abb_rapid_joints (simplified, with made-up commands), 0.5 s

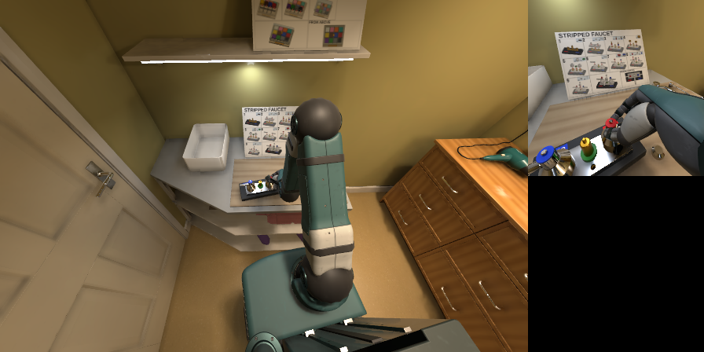R joints 3 38 138 -51 57, 544 9 108, 48 48 -73, 70 -71 0, 7, tips 14 31 125, 16 62 125, 6 45 63. Torso joints 655. Base. Head -12 52. Camera 14 157 821, 61 -13 -78, -21 -98 0
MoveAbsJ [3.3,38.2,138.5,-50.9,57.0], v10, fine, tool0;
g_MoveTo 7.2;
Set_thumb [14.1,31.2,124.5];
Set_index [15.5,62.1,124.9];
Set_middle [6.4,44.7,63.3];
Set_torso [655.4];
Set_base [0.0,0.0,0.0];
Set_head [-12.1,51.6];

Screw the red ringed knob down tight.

MoveAbsJ [3.3,38.2,138.3,-50.8,56.8], v10, fine, tool0;
g_MoveTo 12.8;
Set_thumb [13.9,27.2,124.6];
Set_index [15.4,66.6,124.8];
Set_middle [6.3,44.8,63.2];
